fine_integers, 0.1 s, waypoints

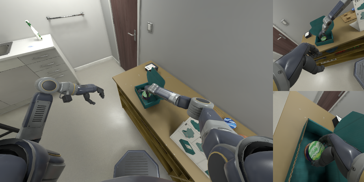R 648 -104 847, 0 0 -100, 99 11 0, 77, tips 15 3 125, 21 94 125, 4 94 125, -12 88 122, -28 90 109. L 421 233 1096, -6 -18 -98, -70 71 -9, 45, tips 15 -17 125, 21 -77 125, 4 -77 125, -12 -78 122, -28 -80 109. Base. Head -1 51. Camera 111 0 1561, 63 -1 -78, -1 -100 0
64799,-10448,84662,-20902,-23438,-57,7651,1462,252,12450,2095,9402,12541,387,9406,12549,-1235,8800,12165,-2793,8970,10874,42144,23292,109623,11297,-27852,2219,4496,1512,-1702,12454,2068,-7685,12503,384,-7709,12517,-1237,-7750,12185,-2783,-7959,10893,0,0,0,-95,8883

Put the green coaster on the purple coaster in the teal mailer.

64819,-10400,84093,-21032,-23324,49,6175,1561,1801,12497,1995,8388,12638,385,8756,12545,-1239,8804,12166,-2793,8973,10873,42124,23310,109627,11511,-27779,2127,4472,1527,-1698,12377,2066,-7684,12488,387,-7662,12599,-1238,-7732,12182,-2776,-7943,10894,-1,-67,10,-214,8873
